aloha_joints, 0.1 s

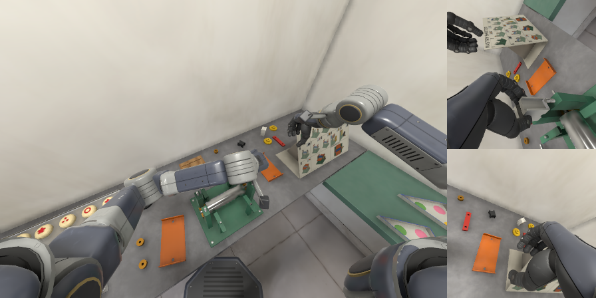R joints 67 90 -77 104 76 -70 28, 513 -268 1141, 0 0 -100, 98 17 0, 41, tips 15 19 124, 21 74 125, 4 75 125, -12 75 122, -27 77 109. L joints 1 56 -71 104 22 -88 16, 430 -101 1050, 36 21 -91, -51 86 0, 22, tips 15 -29 124, 24 -67 125, 7 -66 125, -10 -43 56, -22 -41 51. Torso joints 670. Base. Head 0 48. Camera 113 -2 1530, 67 0 -75, 0 -100 0
[0.024, 0.982, -1.246, 1.809, 0.391, -1.528, 0.272, 0.23, 0.015, -0.029, 0.124, 0.024, -0.067, 0.125, 0.007, -0.066, 0.125, -0.010, -0.043, 0.056, -0.022, -0.041, 0.051, 1.169, 1.566, -1.342, 1.812, 1.324, -1.219, 0.492, 0.42, 0.015, 0.019, 0.124, 0.021, 0.074, 0.125, 0.004, 0.075, 0.125, -0.012, 0.075, 0.122, -0.027, 0.077, 0.109, 0.670, 0.000, 0.000, 0.000, 0.002, 0.839]

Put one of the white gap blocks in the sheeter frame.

[0.040, 0.975, -1.259, 1.812, 0.397, -1.508, 0.244, 0.08, 0.018, -0.056, 0.113, 0.022, -0.055, 0.121, 0.006, -0.052, 0.119, -0.010, -0.043, 0.056, -0.021, -0.041, 0.051, 1.168, 1.566, -1.342, 1.812, 1.324, -1.219, 0.493, 0.42, 0.016, 0.018, 0.124, 0.021, 0.075, 0.125, 0.004, 0.075, 0.125, -0.012, 0.074, 0.122, -0.027, 0.077, 0.109, 0.670, 0.000, 0.000, 0.000, 0.002, 0.839]
